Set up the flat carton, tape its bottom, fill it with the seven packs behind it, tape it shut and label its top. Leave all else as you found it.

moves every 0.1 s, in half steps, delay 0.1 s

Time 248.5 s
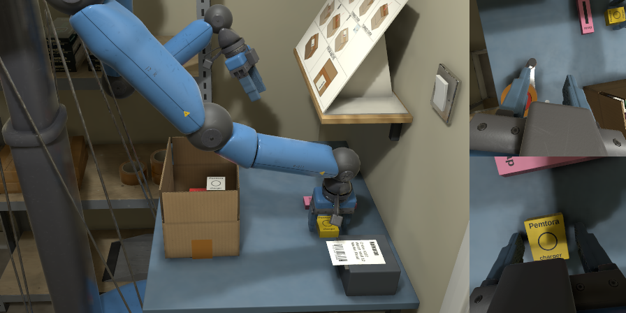C532 R559706497499597524600500505071e487620470 L517647567548586485469500405047e421637568

R500498500500500500460
R500498500500500500490
R500500500500500500490
R500500500500500500490
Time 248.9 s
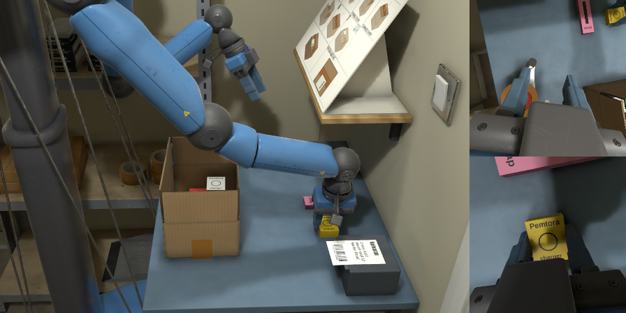C532 R559707497498597524600500505046e487620470 L517647567548586485469500405047e421637568

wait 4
R499490496504500499500 L508508492501500502515
R497478490508500500500 L516518481501498502500
R484456494510500499500 L522524475501498502500
R467434501510502499500 L526528472501498502500
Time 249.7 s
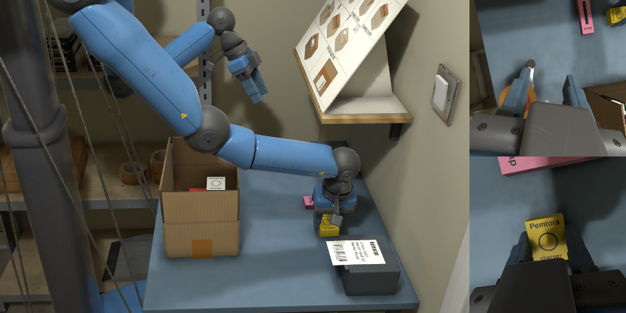C532 R559704496499596527600500505046e485621469 L519649565547587485470500405047e422637568

R447418504510502499500 L525528470501496502500
R438408508512502497500 L525530470501496502500
R430400511512502497500 L529532469501496502500
R423396515512504497500 L530534467501496502500
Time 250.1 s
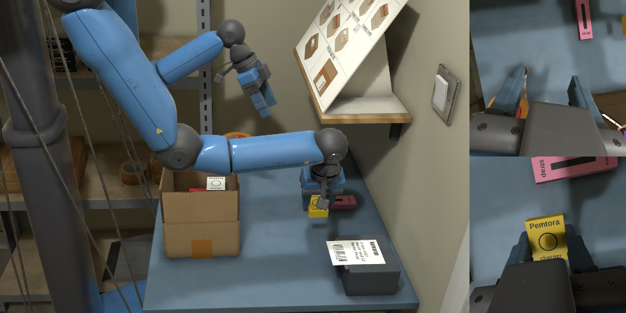C532 R549687496502594535600497503046e469630466 L525656559546588487472500404062e425638569

R416398519509504495500 L532534464501496502500
R411402522509504494500 L532534464501496502500
R406408528506504492500 L532534464501496502500
R401418531504504493500 L530536465502496501500
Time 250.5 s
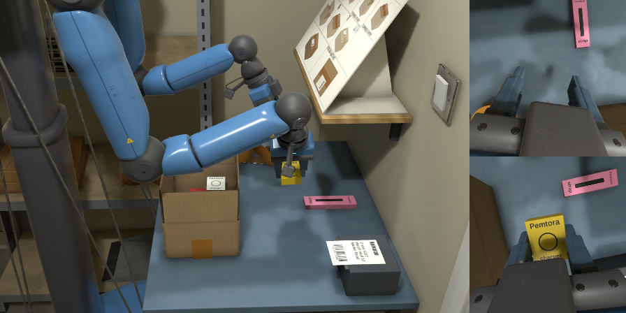C532 R531664500508591541600492499046e451636464 L532664551545589489475500403062e431638569

R393438535503504497500 L530536465502496501500
R390458536502504499500 L532534464501496502500
R389486532497502505500 L532536464501496502500
R388514528493498512500 L532536464501496502500
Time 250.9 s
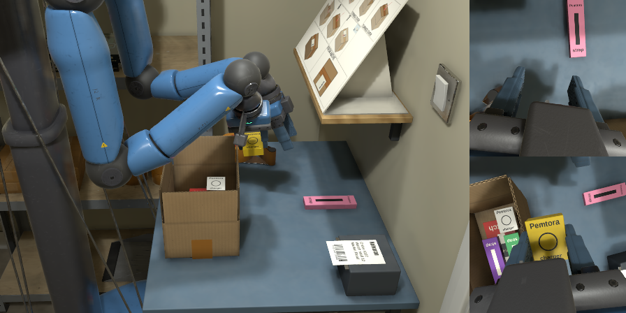C532 R508650507513590542599488495046e434638462 L539672543543590492479501402062e438637567

R395546526491496519500 L532536464501496502500
R407574523487496522500 L532534464501496502500
R422592519485496523500 L532534464501496502500
R434602518485494523500 L530534467502496501500
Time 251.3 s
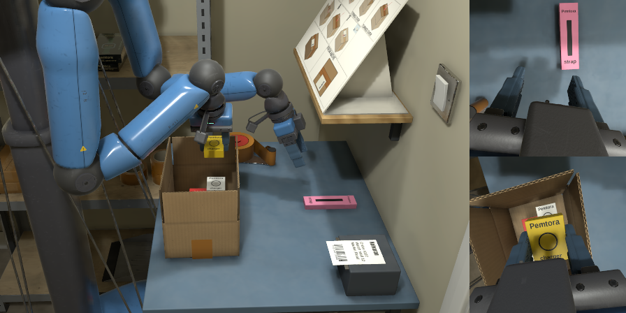C532 R485659513502594535600499497046e422637455 L547681535542591494482502402062e446636563

R448600514487496522500 L528532467502496501500
R458592512490496517500 L528532467501496502500
R475572507494498510500 L527530470501496502500
R490550501 L525528470501496502500
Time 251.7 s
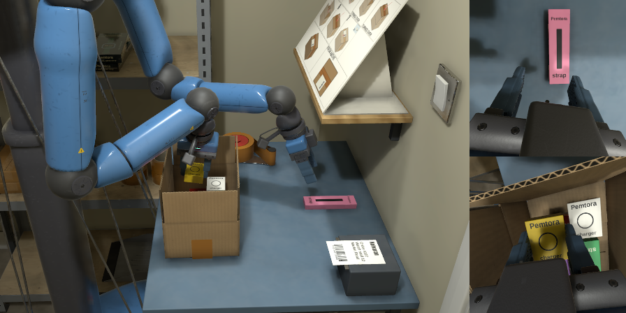C532 R473681516486596525599514500046e420636451 L553688528541591496485503401062e455633559

R498530499 L520524476
R500518500 L517518479500498500500
R500508500 L509510487
R500502500
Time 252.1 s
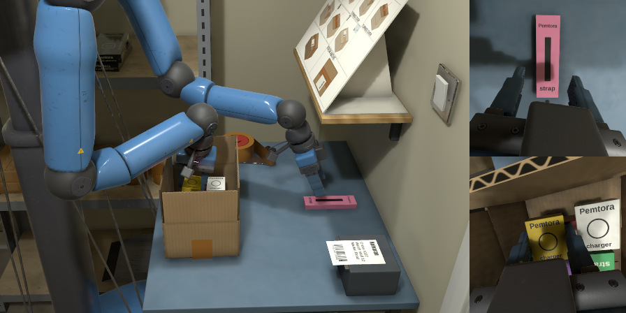C532 R472689516485596524599516500046e420636450 L558694522540592498487503401062e462630555

hold
hold
hold
hold
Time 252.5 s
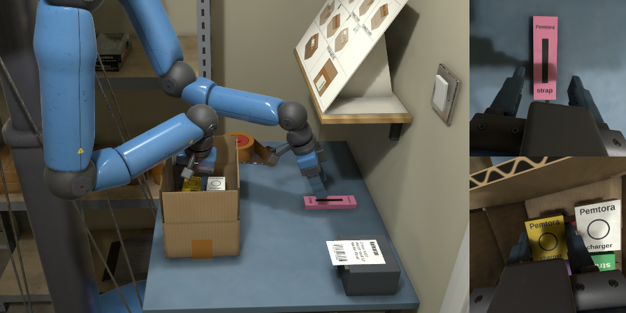C532 R472689516485596524599516500046e420636450 L559694522540592498488503401062e462630555

R500500500500500500510 L511518501499490504500
R500498500500500500509 L521536502498482507500
L527544501496480507500
L525544501496480507500
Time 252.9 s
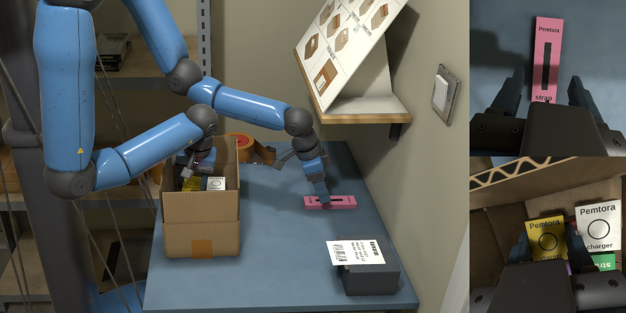C532 R472689516485596524599516500046e420636450 L562700522537593500496502400062e467628553

L519534501498488509500
L513522501498496509500
hold
hold
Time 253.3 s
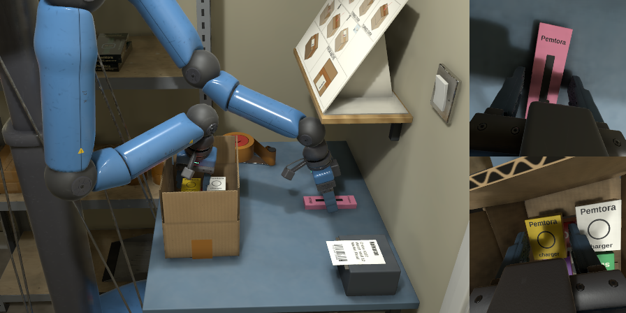C532 R472689516485596524599516500055e420636450 L566707522531595501504500400062e478621549

hold
L500500500
hold
hold
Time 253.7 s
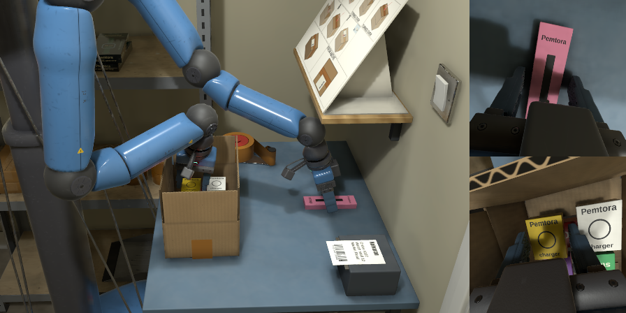C532 R472689516485596524599516500055e420636450 L566707522531595501504500400062e479620549

hold
R500482500 L500498500500500500460
R502462501499500498500 L500498500500500500460
R513438503498500486500 L498500501500500500460
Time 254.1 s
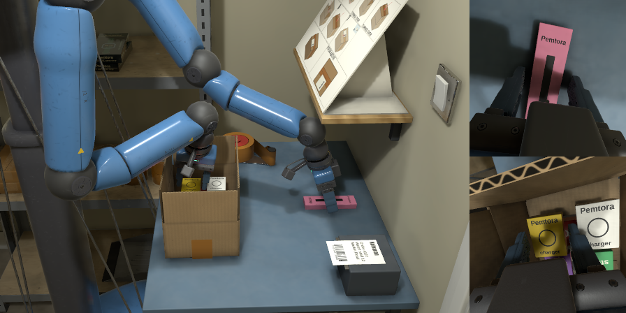C532 R472686516485596524599516500055e420636450 L566707522531595501504500400062e479620549

R524416506497498474500
R531400506497498466500 L500500500
R533396508498500463500 L500498500500500500460
R531404508498500463500 L500498500500500500460
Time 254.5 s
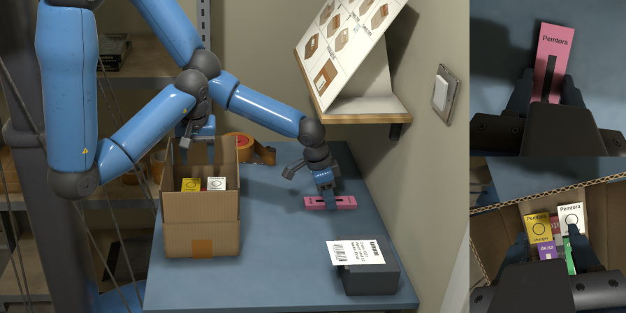C532 R478667517505597523600495501055e422636450 L566707522531595501504500400039e479620549

R529418507497500468500
R518450504499500482500
hold
hold
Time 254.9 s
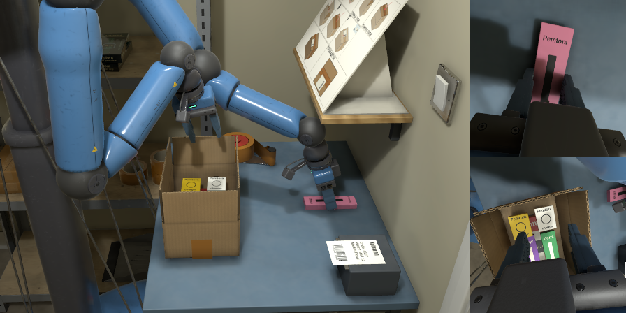C532 R483653518523595522597476501055e425637452 L566707522531595501504500400038e479620549

hold
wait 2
R512496491502506501500 L496490499501500496500
R525492479507512502500 L487480499500502494500
R533488470511516503500 L472462495502512491500
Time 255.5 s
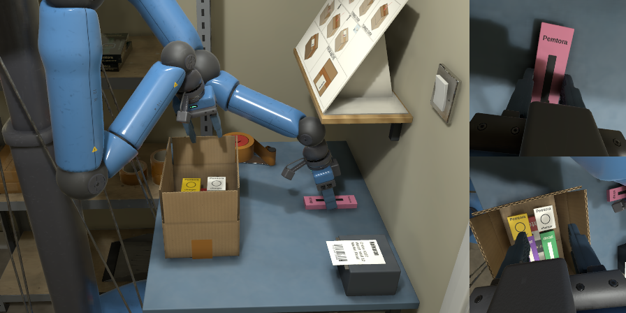C532 R484653518523595522597477499055e425637452 L565706522532595501504500400038e477621550

R538486465512518505500 L457444487502524491500
R541484462514520505500 L444428484503534495500
R545484459513522503500 L437418482503542497500
R546482456513522503500 L435412480504546499500
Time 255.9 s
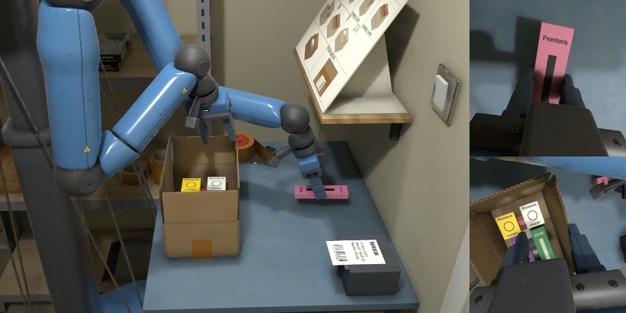C532 R492650510523593528597481484055e423637454 L557694520537593497488501401038e462630554

R546480456516524504500 L434408478504548501500
R546480454516524504500 L432406477502550501500
R546478454513524503500 L427406476503550503500
R542476456513524501500 L422408473503552503500
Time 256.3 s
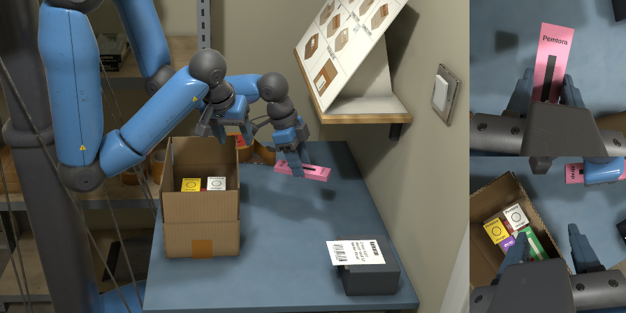C532 R502645500526590535593487465055e425637458 L542674516535593486453504412038e451634559

R539476454515526500500 L415414471503552503500
R536474455515526500500 L409426469503550503500
R533474460513526501500 L399440465503550503500
R530476465511526501500 L391462459501550504500
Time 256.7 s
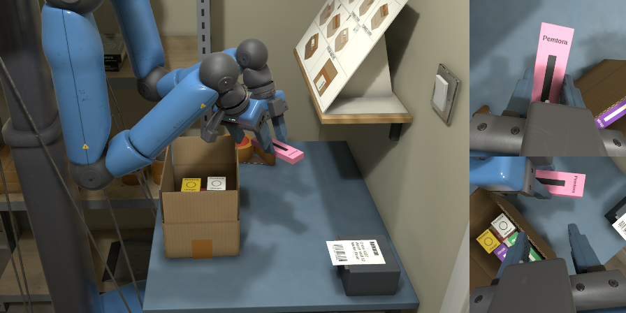C532 R511640490532586540584493447055e429638461 L523655510526594476424505436038e446636559

R527480468509526502500 L386484454499548504500
R521492470506526500500 L389508451499546502500
R517504471502528501500 L394534452497544503500
R511514472501528504500 L411572454499540504500
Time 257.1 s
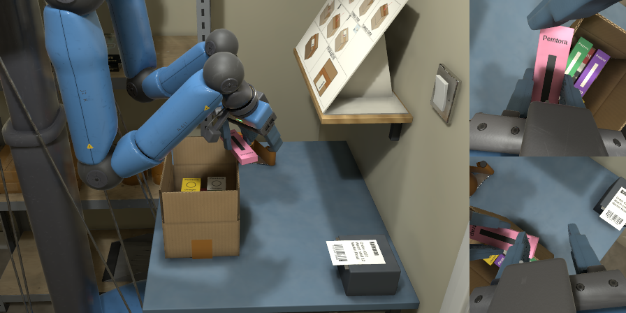C532 R517636483539584539572498431055e432638461 L499651500515594469406504467038e438637562

R509520473499526504500 L430604457504536505500
R509526473499526502500 L448620462504530505500
R507528473499526502500 L463618471504524505500
R505526474497524503500 L479588485
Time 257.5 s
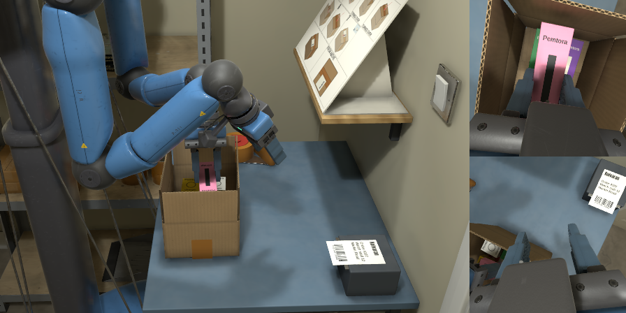C532 R520640476544585530556500417055e429638461 L483671491503595468400501494038e431638567

R504524476497522503500 L493554496500504500500
R503520481499520502500 L500532500
R500516484499516502500 L500520500
R499510490
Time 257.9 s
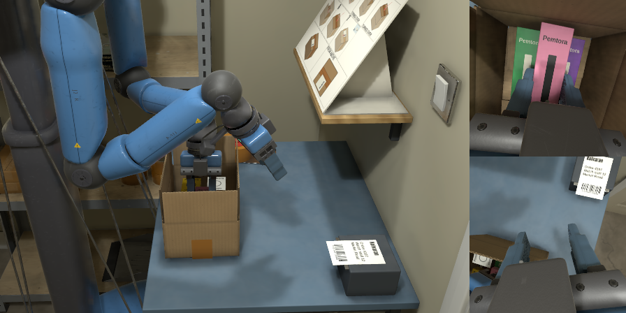C532 R521646471546586521541500409055e426637462 L480685489500595469400500500038e430638568

hold
L500500500
hold
L500500500500500500510
L500500500500500500509
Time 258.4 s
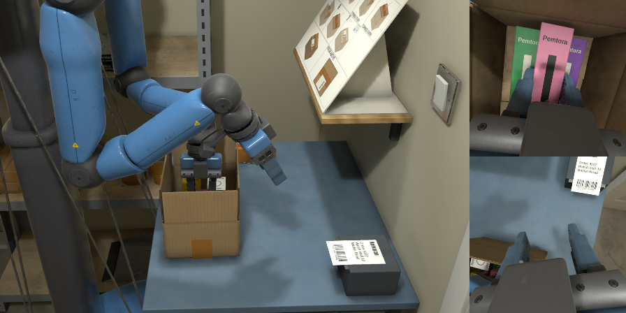C532 R521647470546587519538500407055e425637462 L480686489500595469400500500038e430638568

hold
hold
hold
L498498501
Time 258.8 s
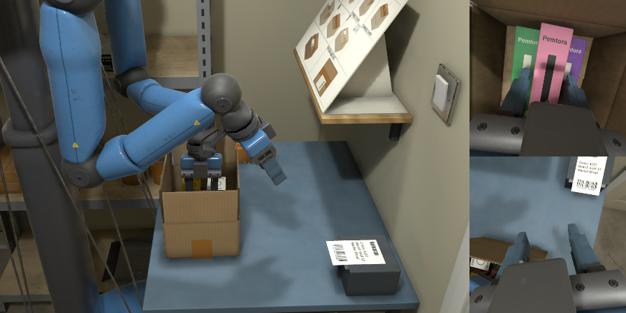C532 R521647470546587519538500408055e425637462 L480686489500595469400500500047e430638568

hold
hold
L500496500
L500480500
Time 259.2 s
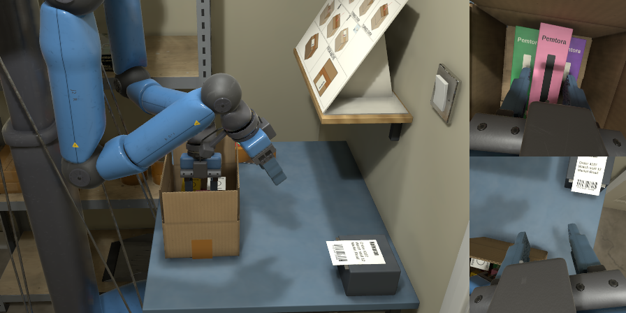C532 R521647470546587519538500408055e425637462 L480686489500595469400500500047e430638569

L501462504500498500500
L507442527500486500500
L517428554498472499500
L523420577495462495500
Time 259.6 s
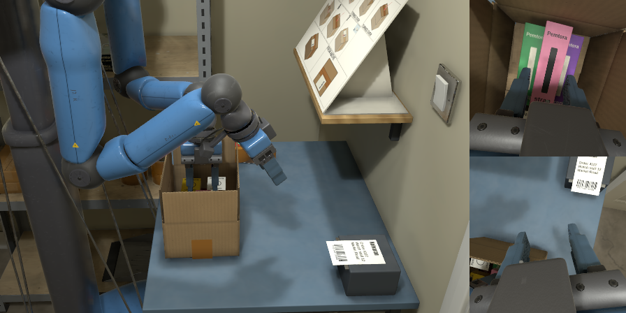C532 R521647470546586519538500408055e425637462 L482676493503595469400500492047e429638569

L529418594494456493500
L538422604494452493500
L546430610492448494500
L556442615492446494500
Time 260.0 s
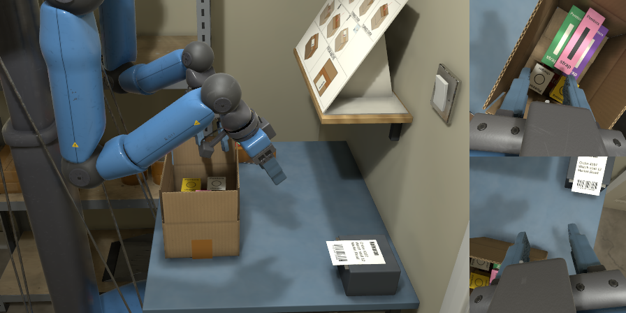C532 R521647470546586519538500408055e425637462 L489658514518593467409503459047e421637576

L563454620494444493500
L566468623495444495500
L569478624495444495500
L568486620494446493500
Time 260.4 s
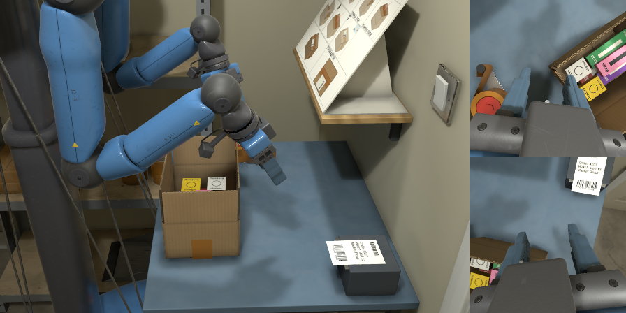C532 R521647470546586519538500408055e425637462 L502649540534590473434502425047e415636573

L564492613494450493500
L554496599495456495500
L545498581496464495500
R500500500 L527500547499478496500
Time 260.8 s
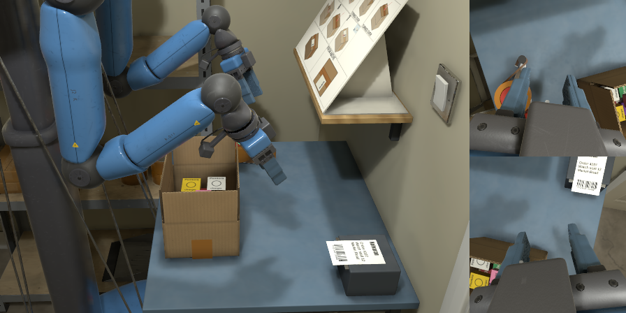C532 R521647470546587519538500408055e425637462 L515647563546587482463500407047e419637568

L509498516
hold
L500500500
hold
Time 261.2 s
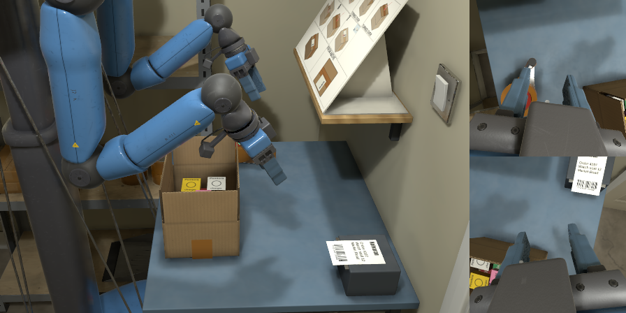C532 R521647470546587519538500408055e425637462 L517647567548586485469500405047e421637568

B494499500
B483496499
B471493498
B461491498
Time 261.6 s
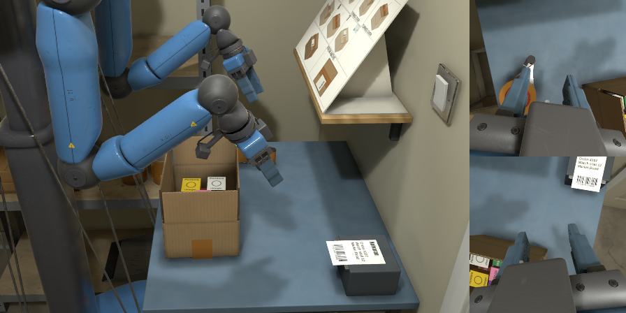C532 R517648469546587519538500407055e422637461 L514648566547587484469500405047e418637567

B453489497
B446487497
B441486497
B439486496
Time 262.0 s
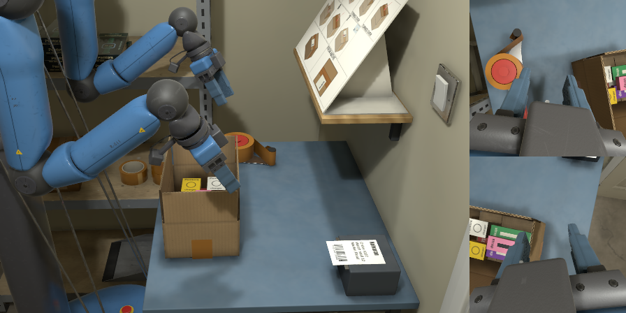C532 R494647461547587519537500407055e401637455 L491647559548587484468500405047e398637562

B440486496
B442486497
B446487497
B453489497
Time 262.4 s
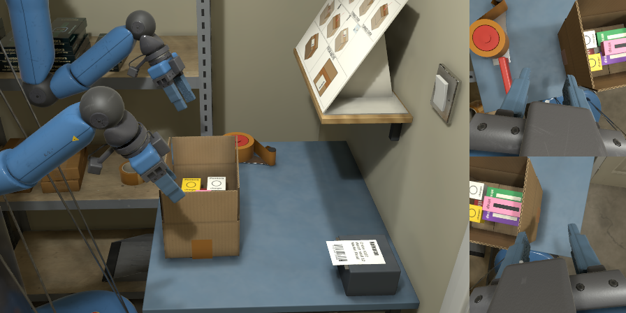C532 R467647453547586518536500407055e374637448 L465647551548586484467500405047e372637555

B462491497
B472494498
B484496499
hold
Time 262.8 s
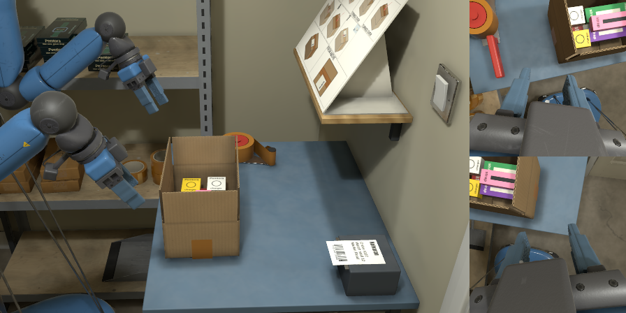C532 R450647449547586518535500406055e356637444 L450647546548586484467500406047e355637550

hold
hold
hold
hold
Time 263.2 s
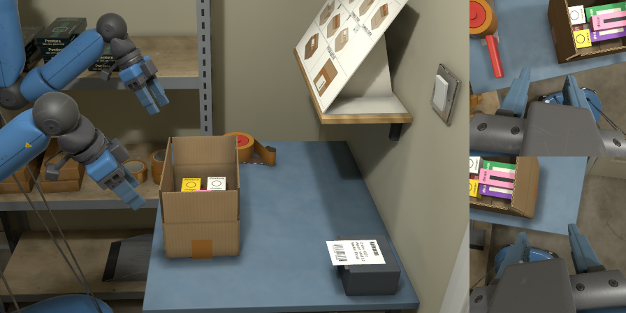C532 R452648449547587518535500406055e355637443 L451648546547587483467500406047e354637550

hold
hold
hold
hold
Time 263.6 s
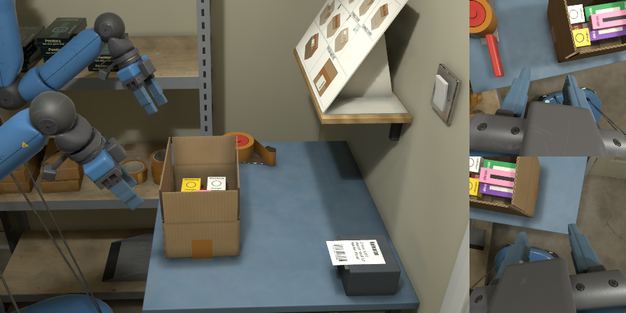C532 R450647449547586518535500406055e355637443 L450647546547586483467500406047e354637550

R502502499 L502504499
R500512500e500514500 L500512500e500514500
R498526501e500530500 L498526501e502530499
R498534501e502538499 L498534501e502538499
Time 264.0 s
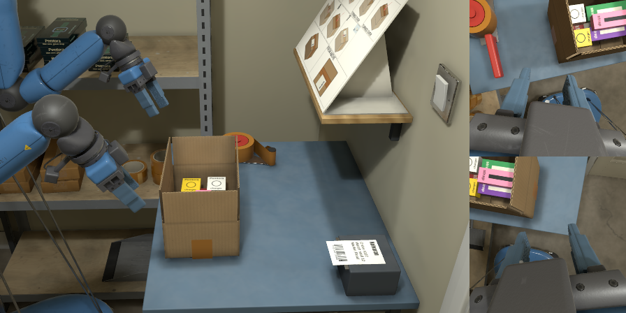C532 R451650449547587518535500406055e355638443 L450650546547587483467500406047e354638550

R500530500e502532499 L500530500e502532499
R502518499e500518500 L502516499e502518499
hold
hold
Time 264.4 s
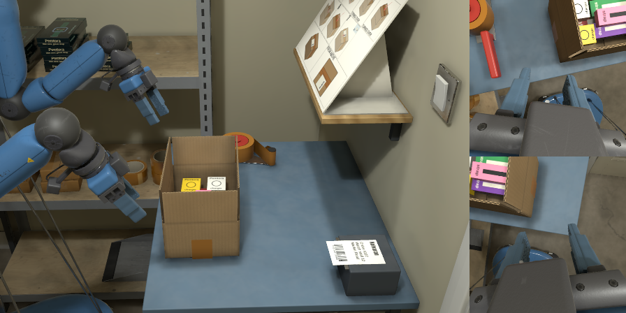C532 R451655449547586518535500406055e355645443 L450655546547586483467500406047e354645550

hold
hold
R506498509501504502539 L508508500490486509473
R515494519499506504500 L521514501480472520500
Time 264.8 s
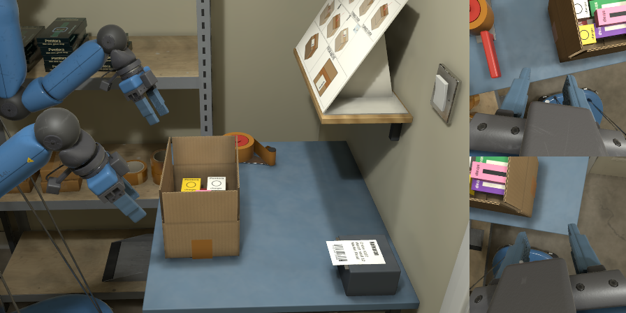C532 R451655449547587518535500406055e355645443 L450655546547587483468499405047e354645550

R524494527500508506500 L531518500474464528500
R529494530500510508500 L537522498469458531500
R532494533500512508500 L538522496468452534500
R530494533500512508500 L538520496466450534500
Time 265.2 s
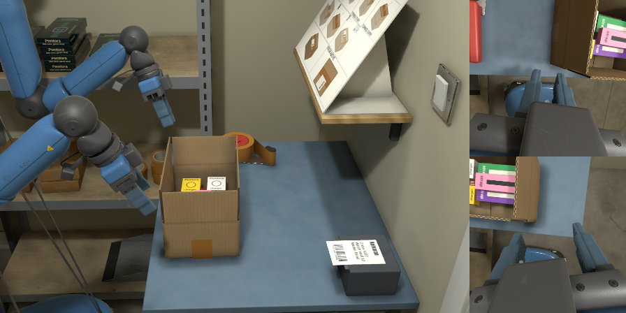C532 R456653455544589514528501404075e362645443 L457660546534591476500475403020e366645551

R530494533501512510500 L538520496466450536500
R530494535501514510500 L540518493464450537500
R531498537498514509500 L542518493465450539500
R531502537498514509500 L544516492465450540500
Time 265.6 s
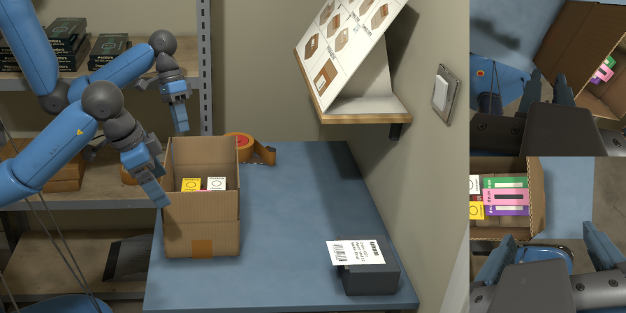C532 R463652462538592510518503402094e375644445 L466664544519590462545457422020e381643554

R530504535498512509500 L541512489468452542500
R530508533498512509500 L539506490468452542500
R527510532496512509500 L536502488468454544500
R523512531496512509500 L534500489469456546500
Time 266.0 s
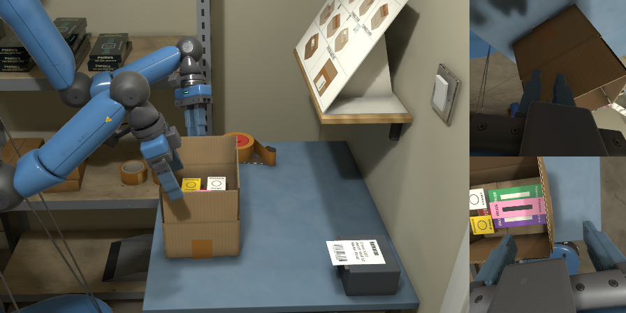C532 R470654470532595504508502400094e385642449 L476667542508583444582463456020e394639557

R519516526498510509500 L532498489471460545500
R516520521498508507500 L530496488472462543500
R508530512499504504500 L526496489476466540500
R501536504 L519496493480472532500
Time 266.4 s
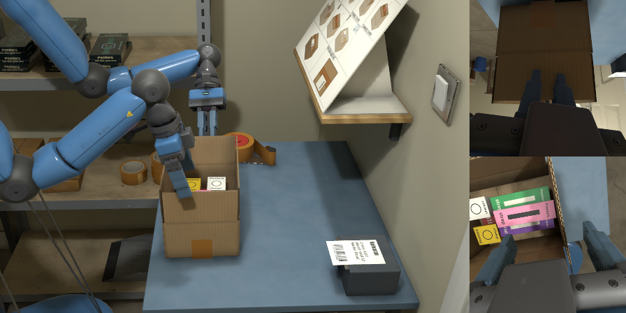C532 R474658476526596500500500400094e392640453 L483666539500570428599489490020e404634561

R498524499 L510496497488484518500
R498506499
hold
hold
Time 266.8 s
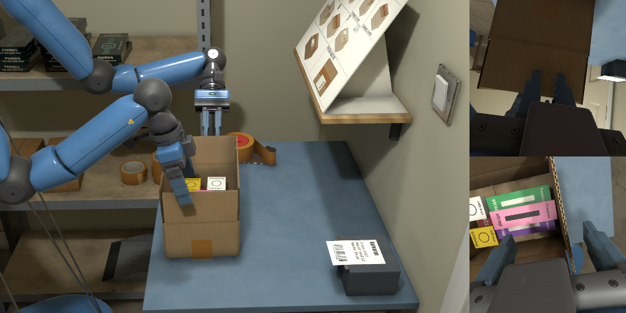C532 R474663476526597500500500400094e391640452 L485666539500564423600500500020e408632563

hold
hold
R503500518500498500500 L498500478500498500500
R504500536500496500500 L497498457500496500500
R500502539 L496498455
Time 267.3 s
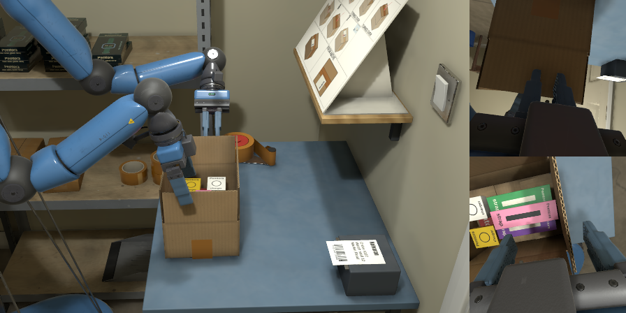C532 R474663477526597500501500400094e391640453 L485666537501564423600500501020e407633562

R499502535 L499500459
R498508538 L500506454
R499512542500500500500 L499512451
R499520542 L499520451
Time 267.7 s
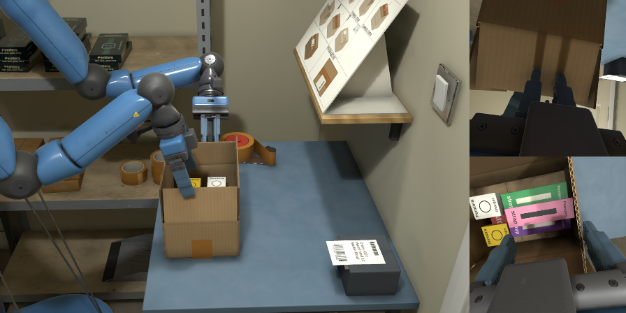C532 R474664486526597500502500400094e392639456 L484666527502565424600500502020e405634558

R500524539 L500528454
R501530535 L500534461
R500534531 L498536469
R500536523 L498534478
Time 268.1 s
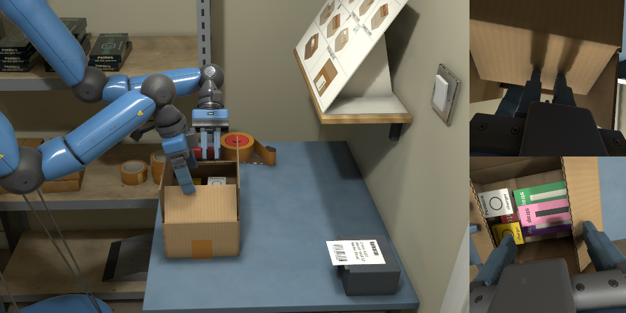C532 R474669494526597499502499400094e393639459 L485672519502565424600500502020e404635555

R501536518 L498530484
R501536512 L499522490
R500532506 L500516494
R501526502 L499510496500500500500
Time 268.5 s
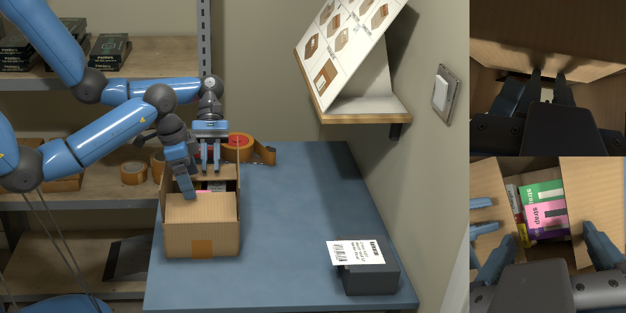C532 R474676498526597499502499400094e392639460 L485677515502564424600500502020e404635554

R500520500
hold
hold
hold
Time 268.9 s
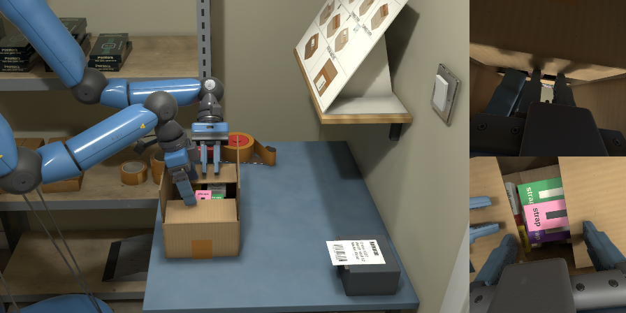C532 R474680499526597500502499400094e391639459 L485678515502564423600500502020e404635554

L500488508500500500520
L502472522498500501500
L511458547492502500500
R500504500 L525450568484502500500
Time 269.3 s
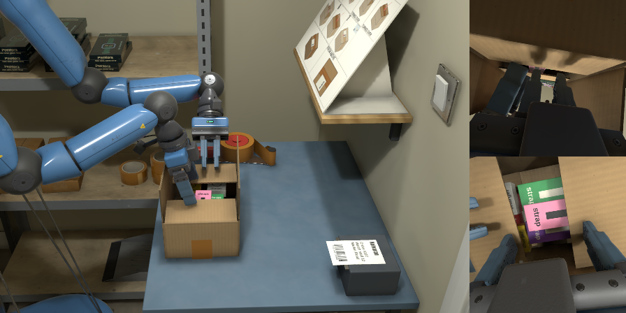C532 R474680499526597500502500400094e391639459 L485674518502563422600500502020e404635555

L541450576477502500500
L556450568473502499500
L566456538475502499500
L566468505481502499500
